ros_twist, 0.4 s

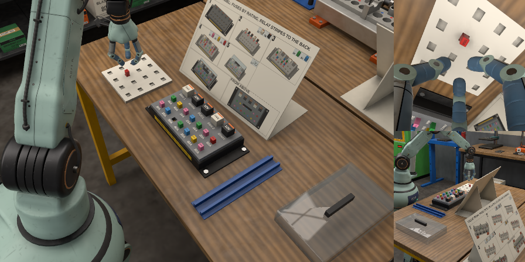R 425 317 92, 0 0 -100, 98 -20 0, 26, tips 0 -21 147, 18 10 146, -18 10 147. Base. Camera -138 -516 861, 48 45 -76, 68 -73 0

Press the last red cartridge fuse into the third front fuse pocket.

twist: {linear: {x: 0.005, y: 0.040, z: -0.084}, angular: {x: -0.01, y: 0.00, z: -0.02}}
gripper: {position: 0.026}
thumb: {thumb_x: 0.000, thumb_y: 0.000, thumb_z: 0.000}
index: {index_x: 0.000, index_y: 0.000, index_z: 0.000}
middle: {middle_x: 0.000, middle_y: 0.000, middle_z: 0.000}
cmd_vel: {linear: {x: 0.000, y: 0.000}, angular: {z: 0.000}}
